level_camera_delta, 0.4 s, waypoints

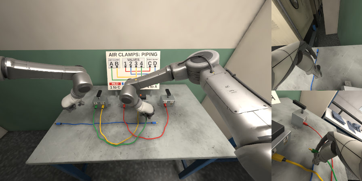R 67 521 380, -1 100 9, 100 2 -9, 0, tips 18 40 121, 20 62 122, 7 49 68, -11 46 60. L -370 454 399, -9 95 31, 89 -7 45, 14, tips 16 -29 122, 18 -72 124, 7 -47 80, -11 -43 71. Base. Camera 579, 0 63 78, 100 0 0

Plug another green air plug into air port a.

R498515519497492498500t504525487i504477485m500499501r500500500 L462512464504477497501t500500500i500500500m500500500r500500500 B500500500
